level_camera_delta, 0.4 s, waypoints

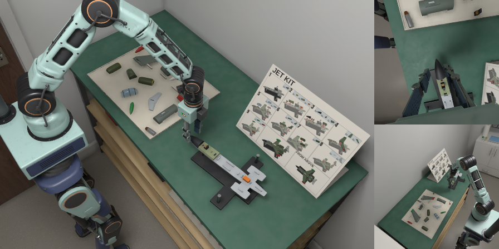R 25 1091 783, 0 100 0, 67 0 74, 43. Base. Camera 1203, 0 80 60, 100 0 0

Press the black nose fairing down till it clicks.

R497505502500500500500 B500500500
